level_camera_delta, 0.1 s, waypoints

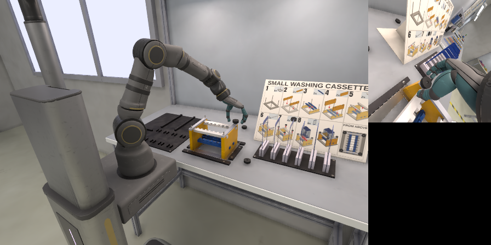R 200 377 854, -1 100 0, 92 1 -40, 45, tips 13 10 105, 18 67 105, 3 68 105. Base. Camera 502, -3 40 92, 100 8 0

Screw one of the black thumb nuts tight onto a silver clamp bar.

R497500500500418499499t500500500i500500500m500500500
